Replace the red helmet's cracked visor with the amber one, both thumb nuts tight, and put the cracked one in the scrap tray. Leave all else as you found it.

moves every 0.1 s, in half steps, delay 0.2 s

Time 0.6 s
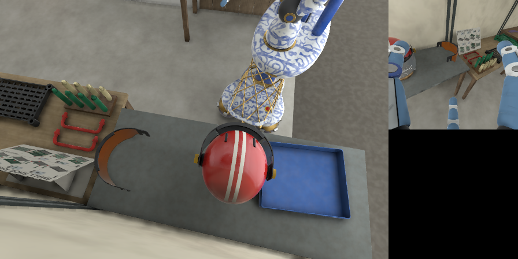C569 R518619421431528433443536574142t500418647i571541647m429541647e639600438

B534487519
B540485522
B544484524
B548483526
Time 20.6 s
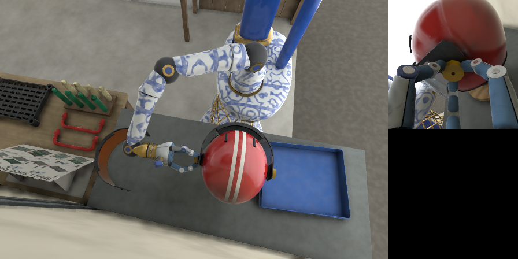C569 R492699301598500480490586450027t500479645i518512645m481511645e469663376

R498498501388500521500
R498498501388500521500
R499498503388500521500
R499498503386500522500e498548519
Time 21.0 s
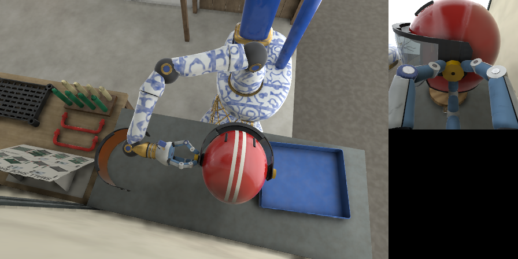C569 R492699300598501481481511402027t500478645i518512645m481511645e468671380

R499498503386500522500i471478477m533481476
R499498503388500521500
R499498503388498521500
R499498503388498521500e508550503
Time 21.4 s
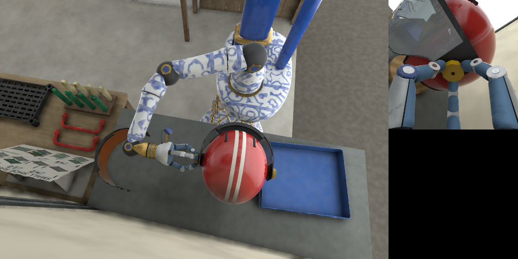C569 R492699300598501480484441421027t500478645i519511645m481511645e467680384

R499498503388500521500
R499498503388500521500e506530504
R499498503387500524500e501514497
R499498503387500524500e501506502
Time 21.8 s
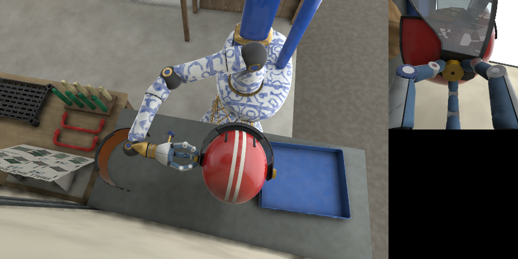C569 R492699300598500480498401489027t500478645i519511645m482511645e469689385

R497500504388500521500t500527485m531482477e501508497
R499500503388498521500e501504497
R499500503388498521500
R499500503386500522500
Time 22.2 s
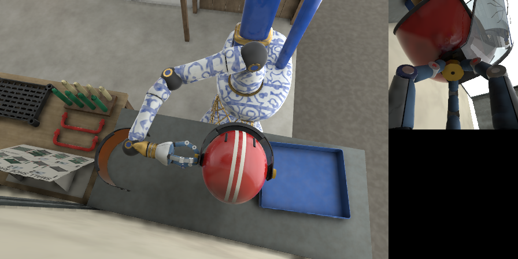C569 R492699300598500480513425565027t500478645i519510645m482511645e469691385

R498500501394500520500
R498500501434500515500
R498500501476500505500
Rm530480477
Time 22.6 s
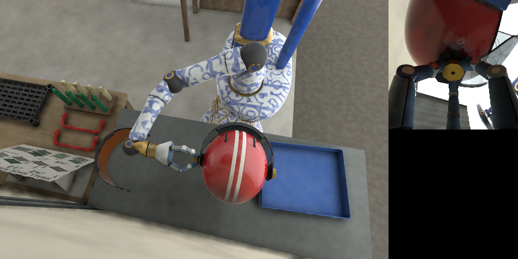C569 R492699301598500480520486597027t500478645i520510645m483511645e471697384

hold
R500500500500500500500
hold
hold
hold
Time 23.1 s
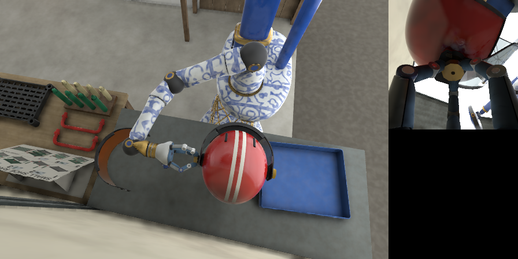C569 R492699301598500479521488597027t500478645i520510645m482511645e471697385

R500500500500500500500
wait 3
Rt500526486i471480478m528481479
R498500501505498497500t500513494i485490492m515490492
R498498501510496497500t500499500i499500500m501500500
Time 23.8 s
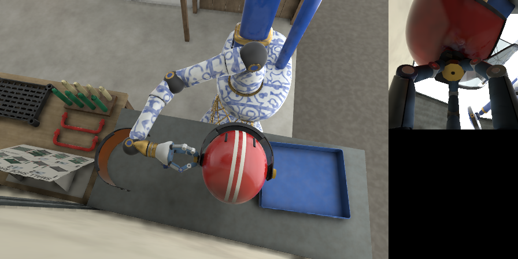C569 R492699301598500479521489597027t500478645i520510645m482511645e471697385

R498498501513498498500i501501500m499500500
R498500501516498497500t500499500m499501500
R500500500524500495500t500499499i500501499m498500499
R500500500539500492500t500498500i502502500m497501500
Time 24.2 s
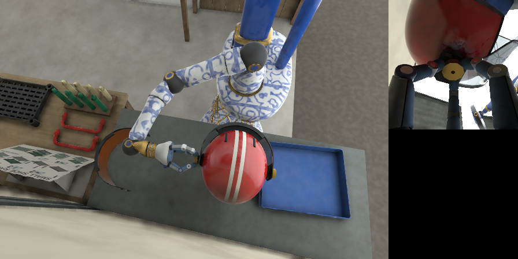C569 R492699301598500480519479596032t500475646i522511646m481513646e471696384

R500500500569500486500t500497500
R502500499595498480500i502501500m498501500
R502500499609498478500
R500500500612500479500i501501500m497501500
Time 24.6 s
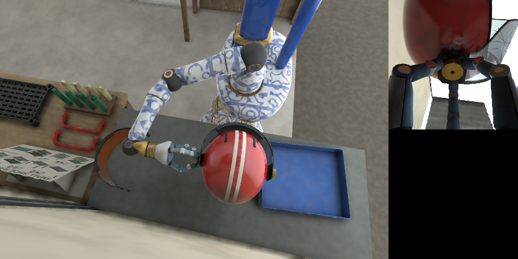C569 R492699301598500480516438577037t500472646i524512645m478513645e469691385

R500500500612500479500t500499501i502502501m497501501e494460496
R500500500612500479500t500498501m497501501
R502500499613500476500i502502501
R502500499613500476500m498501500
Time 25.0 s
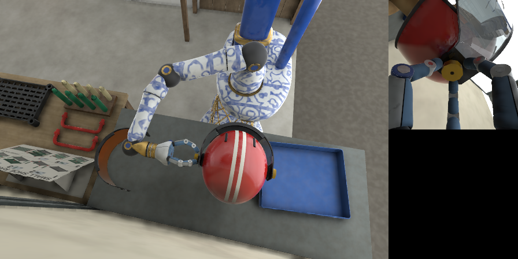C569 R492699301598501480500400496042t500471646i525514646m475514646e468681384

R500500500611498477500t500499500
R500500500612498479500m499501500
R500500500612498479500
R500500500611498477500e505470482
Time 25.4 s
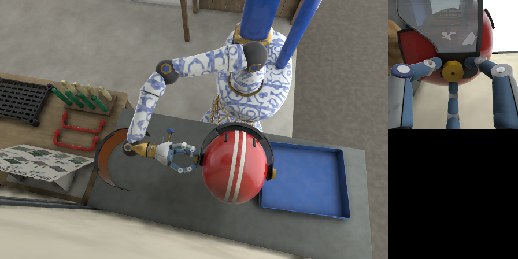C569 R492699301598500481487428432044t500470646i526515646m474515646e467672380

R500498500611500477500
R500500500612500479500
R502500499612498479500
R502500499611498477500
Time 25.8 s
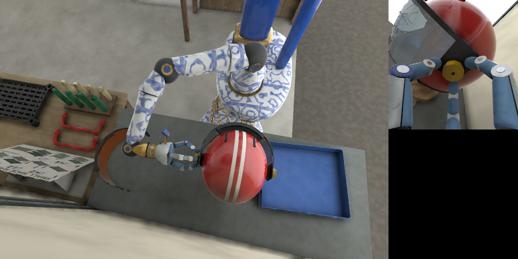C569 R492699301598500481481503402045t500470646i526515646m474515646e469664376

R500500500611500477500
R500500500614500478500e509476478
R500500500613498476500
R500500500613498476500
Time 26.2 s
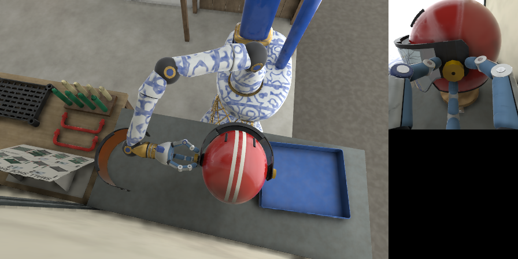C569 R492699301598500481487576436045t500470646i526515646m474515646e471658371

R500500500611498477500
R502500499612500479500
R500500500612500479500
R500500500611498477500e514486478
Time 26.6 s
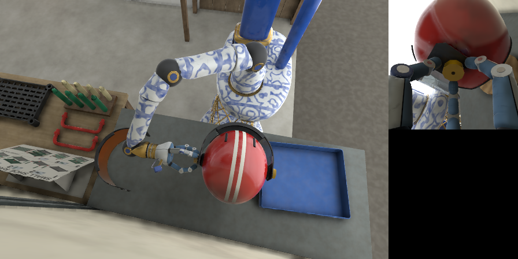C569 R492699301598500480505597522045t500469646i526515646m474515646e474654365

R500500500611498477500e505496491
R500500500611498477500e503498496
R500498500611498477500e502498499
R502498499614498478500e501498497
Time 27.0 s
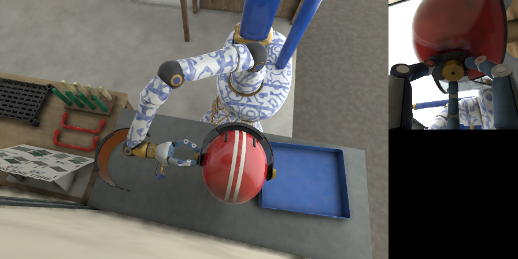C569 R492699301598499480516558580045t500469646i526515646m474515646e475652362

R500500500614498478500e504496498
R500500500606500480500
R500500500567500487500
R500500500524500495500
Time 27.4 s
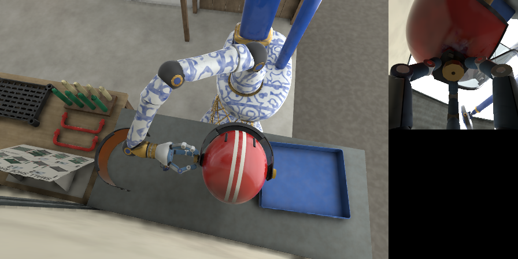C569 R492699301598500480519473594045t500469646i526515646m474515646e476651361

R500500500
hold
Rt500502500i498499500m501499500
R500500500498500501500t500508500i493496500m506496500
R500500500494500501500t500511500i491495500m509494500
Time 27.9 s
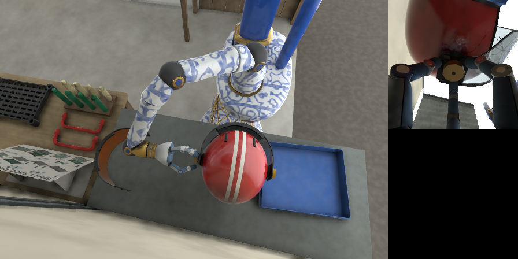C569 R492699301598500480519469593044t500470646i526515646m474515646e477650360

R500500500490500503500t500503499i495497499m504498499
R501500502486500503500t500512495i484491492m516491493
R501498502476500505500t500522488i472484481m528484482
R500498500461500508500t500528484i466480474m535481474
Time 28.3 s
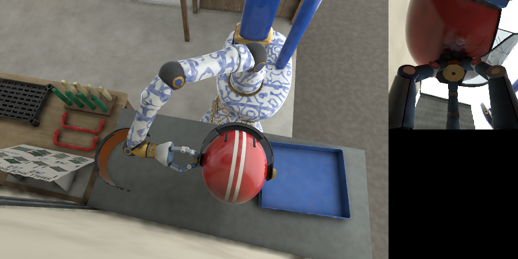C569 R492699301598500480519475595031t500477646i520511646m479511646e476651360

R498500501433500513500m534483475
R498500501405502520500t500524487i469482478m531485479
R498500501391502522500t500525486i469481477m532484478e484518530
R498500501389502523500t500526485i468480475m534484476
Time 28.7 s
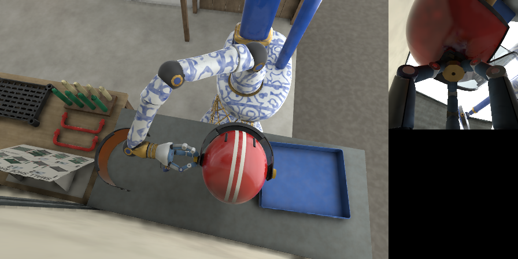C569 R492699301598500480519522596027t500479645i518511645m480510645e475652363

R498500501387502524500
R498500501386500522500
R498500501388500521500e485532528
R498500501388502521500
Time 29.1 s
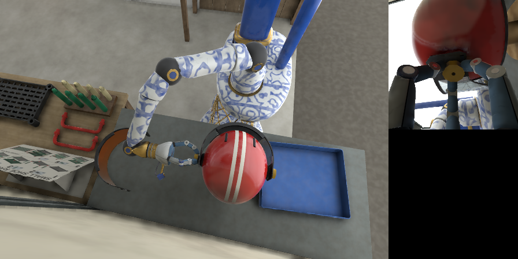C569 R492699301598500481510587548027t500479645i519511645m480510645e472656369

R498500501386502522500
R498500501386500522500
R498498501388500521500
R498498501388502521500e491536527
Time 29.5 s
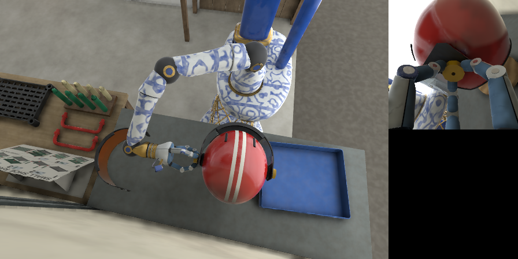C569 R492699301598500481494595469027t500479645i519511645m480510645e469662374

R498498501386502522500i468479476m535485476
R498498501386500522500
R498498501388500521500
R498498501388500521500
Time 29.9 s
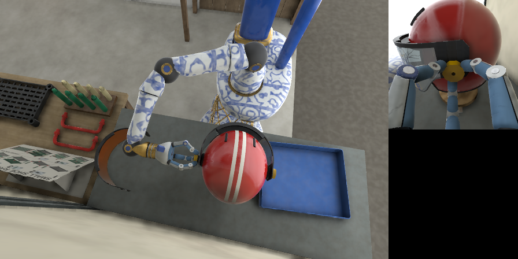C569 R492699301598501481482541410027t500479645i519511645m480510645e468669379

R498498501386500522500e498546514
R498496501386500522500
R498496501388500521500
R498496501388500521500e504550509
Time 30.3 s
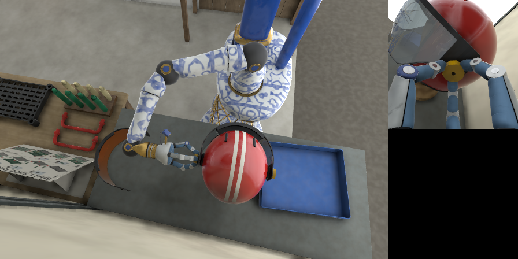C569 R492699301598501480482460410027t500479645i519511645m481510645e467678383

R499496503386500522500
R499496503386500522500
R497496504386498522500
R497496504388498521500e505522497
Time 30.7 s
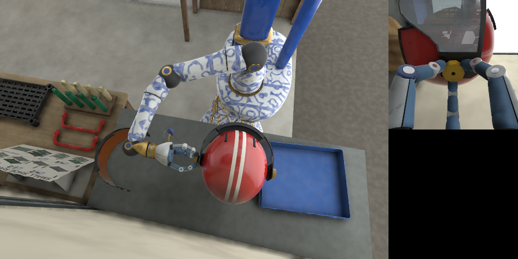C569 R492699300598501480496402479027t500479645i519510645m481510645e468687385

R499498503388500521500e500504500
R499498503386500522500e500500500
R497496504387500524500
R497498504389500523500
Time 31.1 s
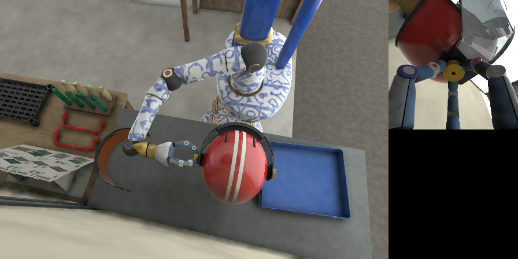C569 R492699300598500480510413548027t500479645i520510645m481510645e469690384

R497498504388500521500
R497500504394498520500
R497500504433500513500
R499500503473500504500i465481474m532484477
